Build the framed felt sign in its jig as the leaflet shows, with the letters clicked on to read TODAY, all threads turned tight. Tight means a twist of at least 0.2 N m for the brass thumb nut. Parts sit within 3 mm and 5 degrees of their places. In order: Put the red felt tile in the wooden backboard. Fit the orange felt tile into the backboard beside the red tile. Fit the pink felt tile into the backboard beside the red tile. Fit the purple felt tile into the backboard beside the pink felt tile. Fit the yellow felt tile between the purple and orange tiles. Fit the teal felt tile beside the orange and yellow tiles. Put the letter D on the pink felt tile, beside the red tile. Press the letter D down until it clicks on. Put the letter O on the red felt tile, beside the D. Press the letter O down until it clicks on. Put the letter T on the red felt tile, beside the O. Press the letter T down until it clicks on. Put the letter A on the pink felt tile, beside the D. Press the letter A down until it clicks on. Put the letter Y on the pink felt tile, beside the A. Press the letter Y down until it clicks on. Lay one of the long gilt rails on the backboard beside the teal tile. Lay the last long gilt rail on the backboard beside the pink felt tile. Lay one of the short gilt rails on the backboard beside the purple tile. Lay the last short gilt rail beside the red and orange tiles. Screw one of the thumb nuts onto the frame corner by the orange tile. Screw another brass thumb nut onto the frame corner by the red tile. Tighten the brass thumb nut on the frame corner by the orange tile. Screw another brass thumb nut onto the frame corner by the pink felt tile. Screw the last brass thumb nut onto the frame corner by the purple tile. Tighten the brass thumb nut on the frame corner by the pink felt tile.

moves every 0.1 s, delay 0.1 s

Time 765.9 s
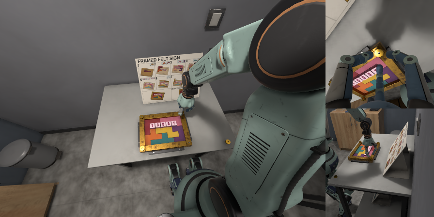C557 R534642339500600499549499413035t500475646i522513647m478513647e546512283

B449502497
B451502497
B461501497
B476500498
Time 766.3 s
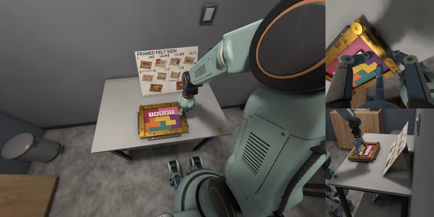C557 R534641340500600500549500413035t500475646i522513647m478513647e546512285

R500501502 B491500499
hold
hold
hold
